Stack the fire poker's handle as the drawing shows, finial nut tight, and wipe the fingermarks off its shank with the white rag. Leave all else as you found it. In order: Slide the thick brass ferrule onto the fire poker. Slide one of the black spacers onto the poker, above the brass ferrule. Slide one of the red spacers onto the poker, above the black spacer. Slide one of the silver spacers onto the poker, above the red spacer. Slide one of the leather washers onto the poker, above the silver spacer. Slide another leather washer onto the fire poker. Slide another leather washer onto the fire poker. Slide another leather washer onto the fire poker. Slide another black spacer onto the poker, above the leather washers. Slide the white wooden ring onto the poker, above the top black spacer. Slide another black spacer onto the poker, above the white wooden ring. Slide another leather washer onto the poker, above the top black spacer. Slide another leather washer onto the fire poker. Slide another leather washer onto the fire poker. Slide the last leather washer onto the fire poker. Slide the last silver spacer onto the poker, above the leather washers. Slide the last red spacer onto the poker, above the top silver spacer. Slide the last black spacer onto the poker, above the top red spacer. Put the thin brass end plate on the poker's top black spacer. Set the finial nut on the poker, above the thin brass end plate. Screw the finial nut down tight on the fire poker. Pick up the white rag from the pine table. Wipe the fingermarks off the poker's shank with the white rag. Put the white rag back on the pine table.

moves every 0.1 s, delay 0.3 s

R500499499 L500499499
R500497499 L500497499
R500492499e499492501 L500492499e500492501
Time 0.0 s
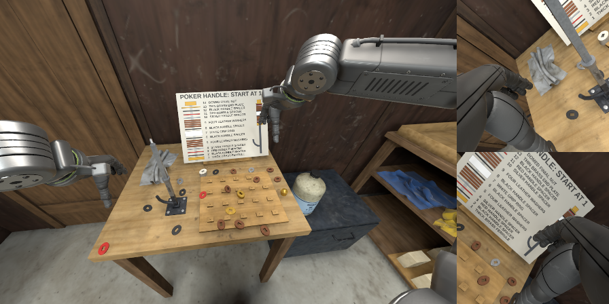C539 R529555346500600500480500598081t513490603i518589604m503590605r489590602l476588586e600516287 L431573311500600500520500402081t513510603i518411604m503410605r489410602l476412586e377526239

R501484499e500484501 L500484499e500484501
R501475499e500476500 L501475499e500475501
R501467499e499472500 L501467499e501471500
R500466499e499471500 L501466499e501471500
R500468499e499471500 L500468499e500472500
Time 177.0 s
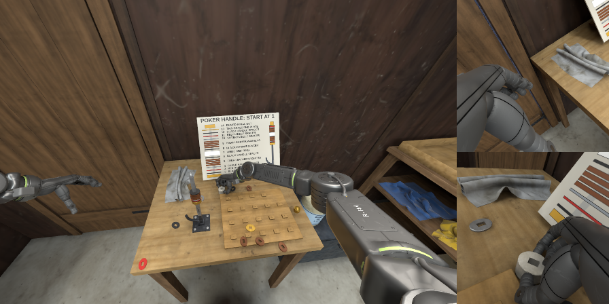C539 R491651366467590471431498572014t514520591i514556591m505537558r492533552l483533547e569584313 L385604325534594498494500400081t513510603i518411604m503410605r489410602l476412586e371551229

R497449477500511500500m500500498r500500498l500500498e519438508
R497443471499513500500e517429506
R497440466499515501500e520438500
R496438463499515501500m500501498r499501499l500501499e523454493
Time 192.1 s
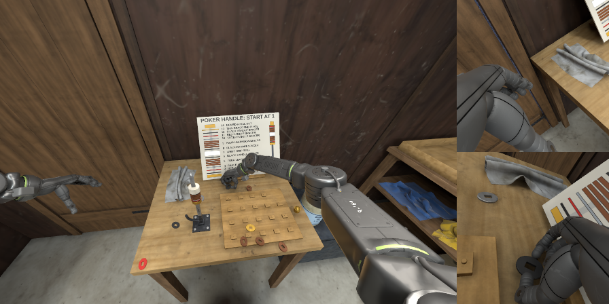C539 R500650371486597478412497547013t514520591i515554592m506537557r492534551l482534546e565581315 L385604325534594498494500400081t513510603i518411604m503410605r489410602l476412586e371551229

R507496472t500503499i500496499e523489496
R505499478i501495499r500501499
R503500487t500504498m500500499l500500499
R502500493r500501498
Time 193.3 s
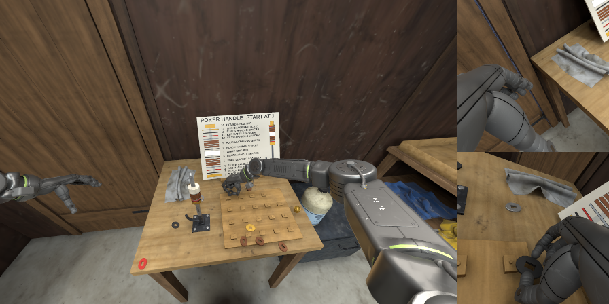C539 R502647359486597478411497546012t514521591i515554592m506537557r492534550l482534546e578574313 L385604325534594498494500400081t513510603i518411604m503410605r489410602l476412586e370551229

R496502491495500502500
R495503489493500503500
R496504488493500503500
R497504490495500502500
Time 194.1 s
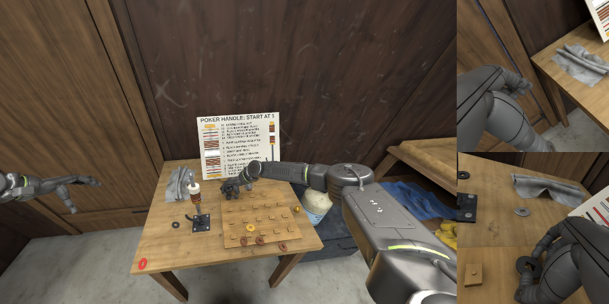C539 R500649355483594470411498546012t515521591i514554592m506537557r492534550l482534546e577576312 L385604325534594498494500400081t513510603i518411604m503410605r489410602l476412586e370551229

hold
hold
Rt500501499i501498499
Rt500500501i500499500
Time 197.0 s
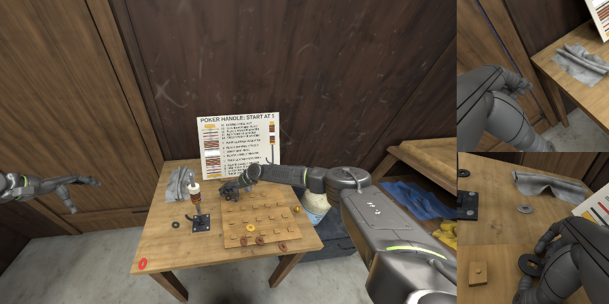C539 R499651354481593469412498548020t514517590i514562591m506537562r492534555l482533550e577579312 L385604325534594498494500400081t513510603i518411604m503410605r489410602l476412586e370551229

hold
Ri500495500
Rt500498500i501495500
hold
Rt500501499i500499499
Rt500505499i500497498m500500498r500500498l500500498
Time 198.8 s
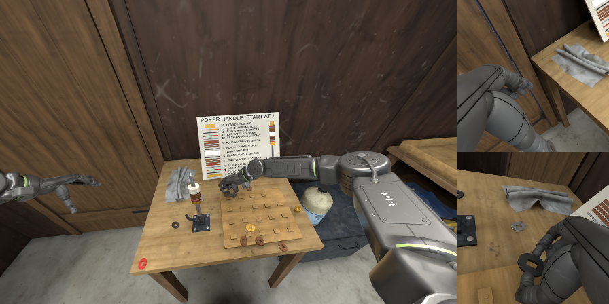C539 R497638351478594473419498558012t514521591i514555592m506537555r492534550l482533545e582565313 L385604325534594498494500400081t513510603i518411604m503410605r489410602l476412586e370551229

R488441476500524501500i501494498r500501499l500501499e515487491
R488440478500525501500r500501499e507487494
R487440479500525502500e502480496
R487440478500525501500
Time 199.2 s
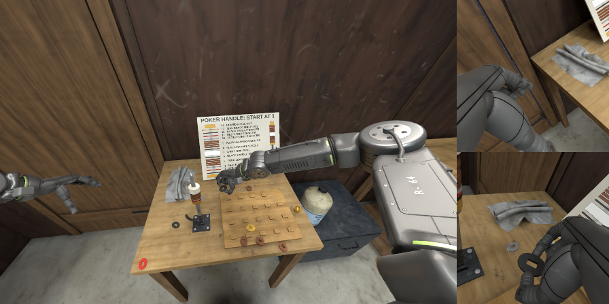C539 R494620344473594478435499576012t514522591i514555591m506538553r492536548l482535544e585547312 L385604325534594498494500400081t513510603i518411604m503410605r489410602l476412586e371551230

R487441477500524501500
R486444477500523500500
R485448478500522500500
R483458481500518500500e469465502
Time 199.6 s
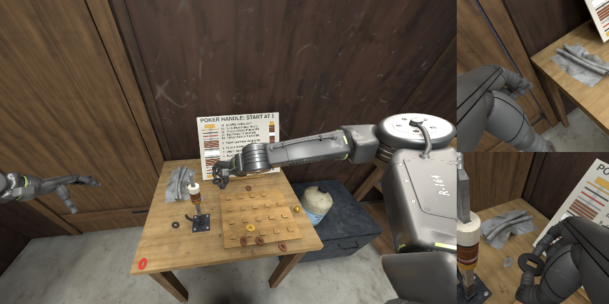C539 R489601337467593487458498591012t514522590i514555592m506538553r492536547l482535543e586541310 L385604325534594498494500400081t513510603i518411604m503410605r489410602l476412586e370551230

R481469484500513500500e468468501
R483482489500508500500
R486491493
hold
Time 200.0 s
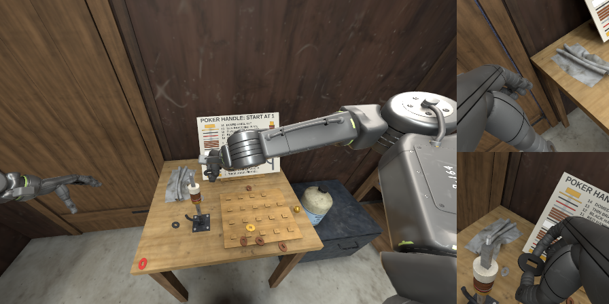C539 R484584331464593496481497598012t514522590i514555592m506538553r492536547l482535543e580531311 L385604325534594498494500400081t513510603i518411604m503410605r489410602l476412586e370551230

Rt500501499i501496498
Ri501497499m500500501r500499501l500499501
R500500499i501496499m500499502r500499502
Rm500499503l501499502
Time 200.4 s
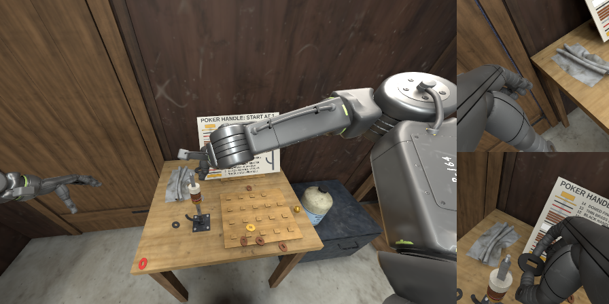C539 R479580329464593498488497599012t514522590i514555592m506538553r492536547l482535543e573526311 L386604325534594498494500400081t513510603i518411604m503410605r489410602l476412586e371551230

Rr500499502
hold
R500499499
R498499499
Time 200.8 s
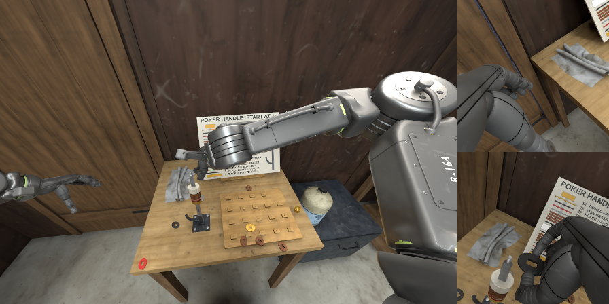C539 R479580329464593498488497599012t514522590i515556592m506537555r492535549l482534545e572526312 L385604325534594498494500400081t513510603i518411604m503410605r489410602l476412586e371551230

R494499498501501500500
R490500498501502500500
R488500498
R487501497501502501500
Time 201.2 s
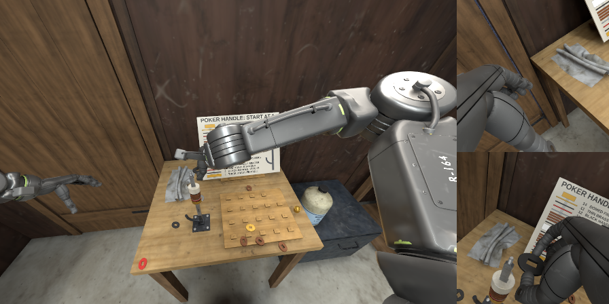C539 R478580329464593498488497599012t514522590i515556592m506537556r492535550l482534545e572526312 L385604325534594498494500400081t513510603i518411604m503410605r489410602l476412586e370551230

R489502498
R492503498
R496505499
R499507499
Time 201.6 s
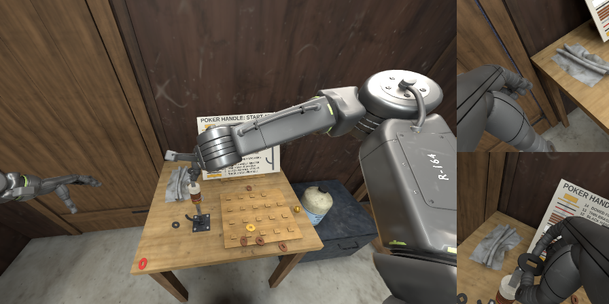C539 R474580328464593500490497599012t514522590i515556592m506537556r492535550l482534545e567525313 L385604325534594498494500400081t513510603i518411604m503410605r489410602l476412586e371551230

R501510499
R501512499
R501515499e496505503
R501517499
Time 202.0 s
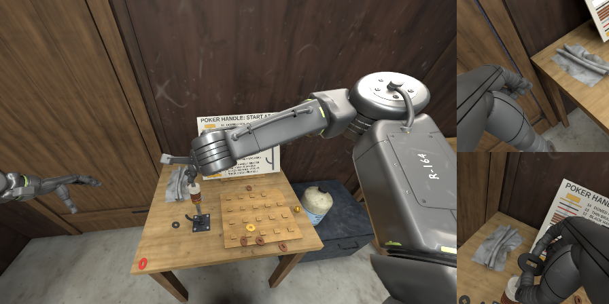C539 R472582328463593500491496600012t514522590i515556592m506537556r492535550l482534545e564526314 L386604325534594498494500400081t513510603i518411604m503410605r489410602l476412586e371551230

R502521499
R502525499500500501500
R502524499500500502500
R501521499500500502500
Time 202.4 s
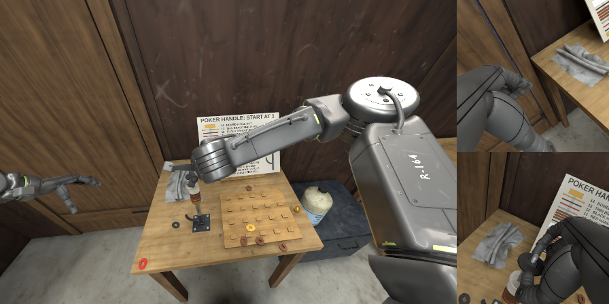C539 R472587328463593500491496600012t514522590i515556592m506537556r492535550l482534545e563528315 L386604325534594498494500400081t513510603i518411604m503410605r489410602l476412586e371551230

R501514499500500502500t499500500i500495498m500500501
R501509499500500502500
hold
hold
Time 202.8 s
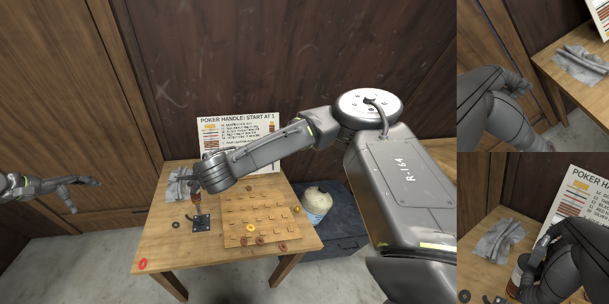C539 R472595328462592500491496600012t514522590i515556592m506537556r492535550l482534545e563533316 L386604325534594498494500400081t513510603i518411604m503410605r489410602l476412586e371551230

Rt499502500
Ri501495498m500500499
Rt499503499i501494497m500500498r499501499l500500499
Ri501493497r500501498
Ri501494498
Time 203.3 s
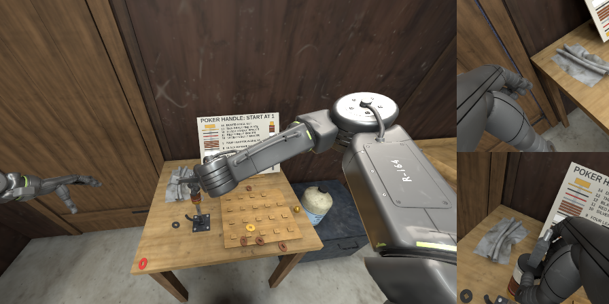C539 R472596328460592500491496600012t514521590i514555592m506537557r492535550l482534545e563535317 L385604325534594498494500400081t513510603i518411604m503410605r489410602l476412586e371551230

Rt500501500i501498499r500499500
R502501500t500499500i500501500m500500501r500499501l500500501
R503501500t500498500
Rt499497500i499501500r500500501
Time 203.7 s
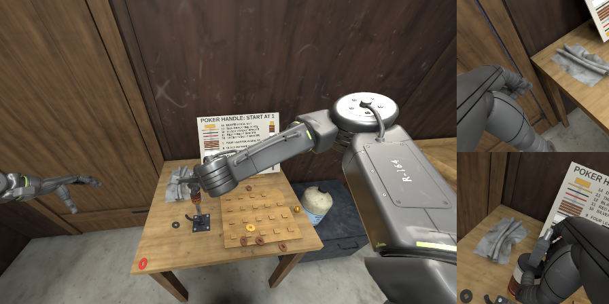C539 R472596328460592500491496600012t514522590i514556592m506537555r492535549l482534545e563535317 L385604325534594498494500400081t513510603i518411604m503410605r489410602l476412586e371551230

R504500499t499497501i499502500
R504500499t498494501i499506500m500500501r500500501
R510499500t498492502i499507500m500500503r500500502l500500501
R517499502500501500500t498492501m500500504r500500503
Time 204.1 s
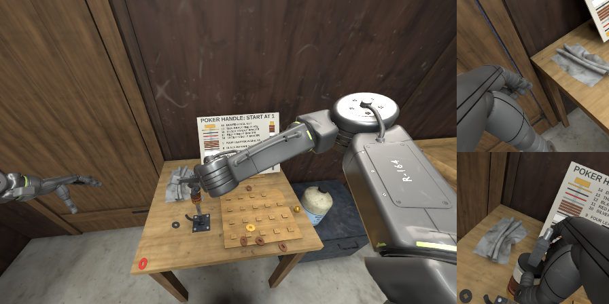C539 R472596328460592500491496600014t515520589i514557592m506537556r492535550l482534545e564535317 L386604325534594498494500400081t513510603i518411604m503410605r489410602l476412586e371551230

R525501508500505500500t499495501i500502500m500500504l500500501e519498495
R531504516500509500500t500501500m500500503l500500501
R532511526499516499500r500500502l500500501
R531518536498523498500l500500501
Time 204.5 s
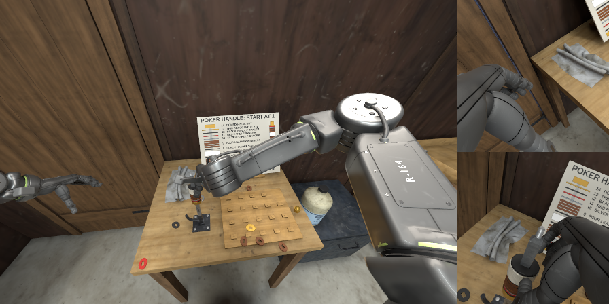C539 R475596328460592500491496600025t513513591i513564592m506537559r492534552l482534546e566535317 L386604325534594498494500400081t513510603i518411604m503410605r489410602l476412586e371551230

R530524544498529497500l500500501e495509504
R529528549498532497500m500500501r500499501l501499503e486504505
R529529551498534497500e481504506
R530530551498534497500l500500501e477505506
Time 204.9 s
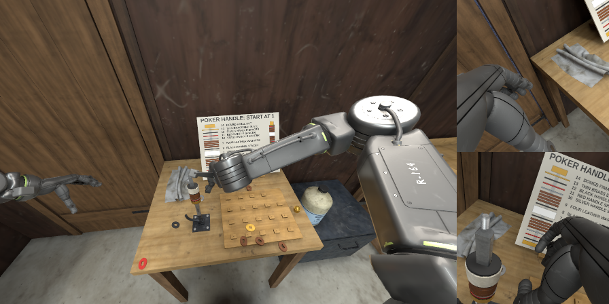C539 R484599336461592505506497600025t513514591i513565592m506537562r492534554l482534547e572537316 L385604325534594498494500400081t513510603i518411604m503410605r489410602l476412586e370551230

R531531548498535497500e476505506
R534532543498535497500e477510506
R538534534498535497500l500499500e481515506
R543536524498535496500e483514505
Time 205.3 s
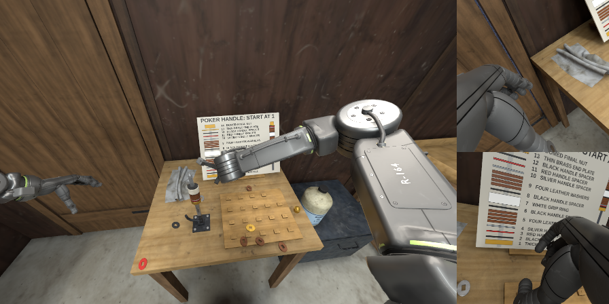C539 R493608352468594514540500591024t513514591i513565592m506537563r492534555l482533550e567539317 L385604325534594498494500400081t513510603i518411604m503410605r489410602l476412586e371551230

R547539515498534496500e485517505
R550540509498534496500e491521504
R549542506498532497500e494527504
R545543505499529497500
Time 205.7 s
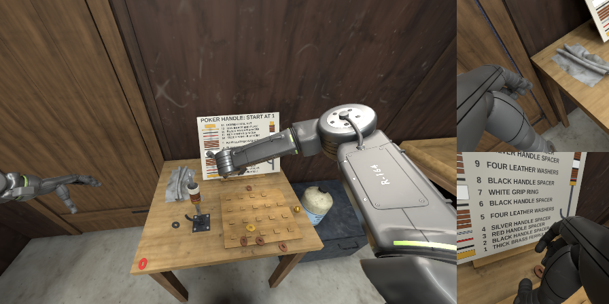C539 R505619365478595522571501570024t513514591i513565592m506537563r492533555l482533550e561542319 L386604325534594498494500400081t513510603i518411604m503410605r489410602l476412586e371551229

R535541504499523498500
R525538503500516498500
R514531502500510499500
R507522501
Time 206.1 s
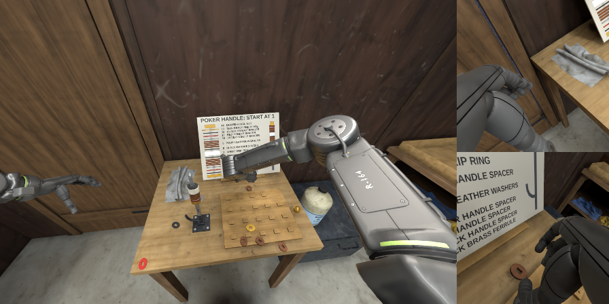C539 R520633368490596525591499540024t513514591i513565592m506537563r492533555l482532550e560549320 L385604325534594498494500400081t513510603i518411604m503410605r489410602l476412586e371551229

R503513500
hold
hold
hold
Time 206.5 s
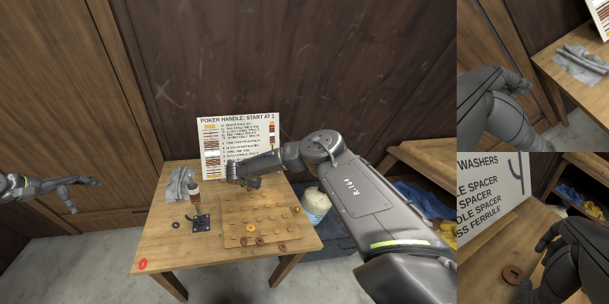C539 R526644369495596526596498527024t513514591i513565592m506537563r492533555l482532550e558558320 L385604325534594498494500400081t513510603i518411604m503410605r489410602l476412586e371551229

hold
R501502500
R501504500
R502510502
R502515503499500500500
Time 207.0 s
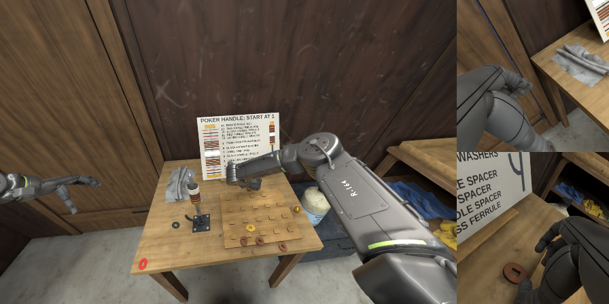C539 R527646369495596526597498526024t513514591i513565592m506537563r492533555l482532550e557559320 L385604325534594498494500400081t513510603i518411604m503410605r489410602l476412586e371551229

R502518504
R501519504e490514499
R500517504e489512499
R500513503
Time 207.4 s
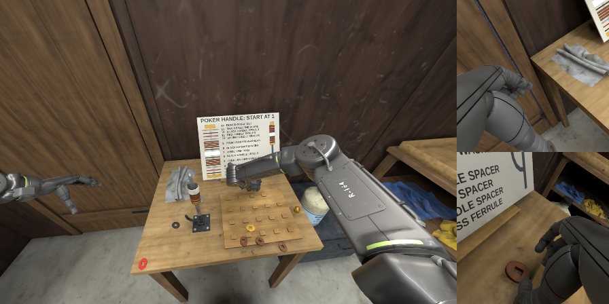C539 R527648370495597526597498526024t513514591i513565592m506537563r492533555l482532550e557561320 L385604325534594498494500400081t513510603i518411604m503410605r489410602l476412586e371551229

R501509502
hold
hold
R501502499
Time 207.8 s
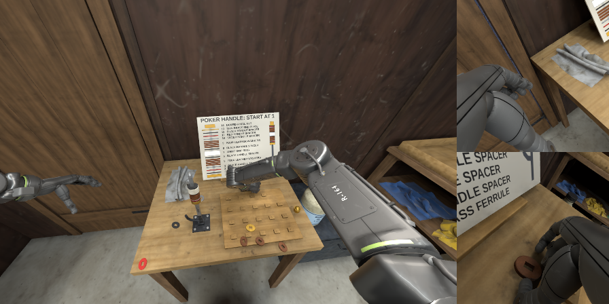C539 R527654371495597525597498526024t513514591i513565592m506537563r492533555l482532550e554565320 L385604325534594498494500400081t513510603i518411604m503410605r489410602l476412586e371551229

Rt501501500
hold
Ri500499499
hold
Rt500502501i500497500
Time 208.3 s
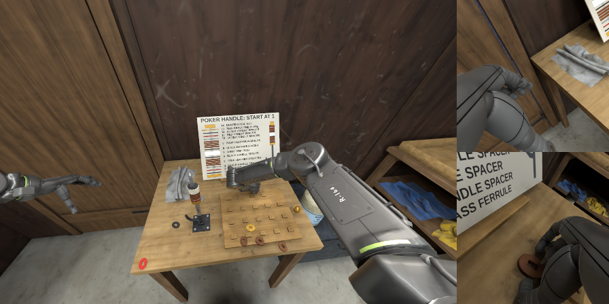C539 R527655372495597525596498526024t513515590i514565592m506537563r492533555l482532550e553566320 L386604325534594498494500400081t513510603i518411604m503410605r489410602l476412586e371551230

Rt500504501i500495501
hold
Ri501495500
Ri501495500
Rt501503500i501495500
Rt500504500i500495500
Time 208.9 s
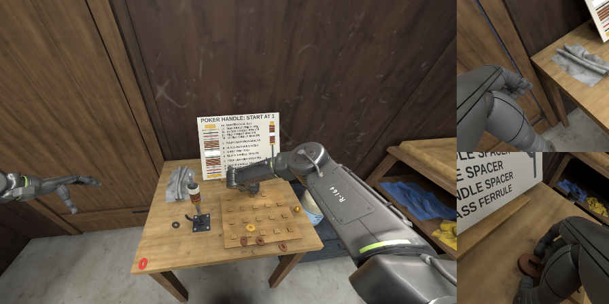C539 R527655372495597525596498526019t514517590i514560592m506537563r492533555l482532550e553566320 L386604325534594498494500400081t513510603i518411604m503410605r489410602l476412586e371551230

Rt500504500i500495500
Rt499501500i500498499
Rt500503499i501496498m500500498r500501498l501501499
R501501499t500505499i501494497m500500497r500500497l501501498
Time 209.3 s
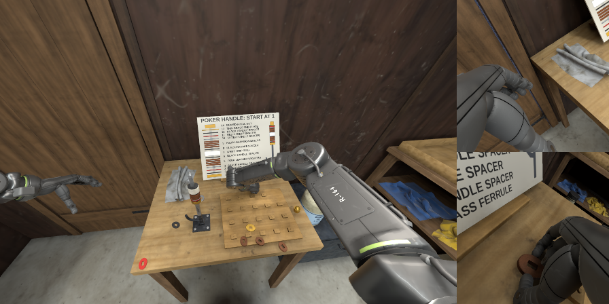C539 R527655372495597525596498526014t514519590i515555592m506537563r492533555l482532550e553566320 L386604325534594498494500400081t513510603i518411604m503410605r489410602l476412586e371551230

R501498499
R501495499t500505499i501492497m500500497r500500498l500500498
R499487499500498500500t500505498m500500497r500500498l500500498
R496478498500496500500t499503498i501494498r500500498
R490468497501491500500t499501499i501496499m500500497r500500498l500500498
